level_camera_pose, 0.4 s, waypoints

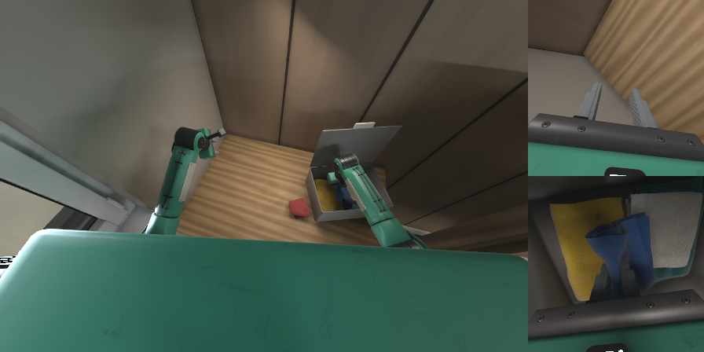R 373 788 424, 18 98 1, 98 -18 9, 15. L -220 596 523, 11 82 57, 19 54 -82, 42. Base. Head 3 58. Camera 1702, 0 85 53, 100 0 0
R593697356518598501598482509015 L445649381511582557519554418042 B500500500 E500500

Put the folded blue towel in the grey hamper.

R586703355493600499599507510008 E499500
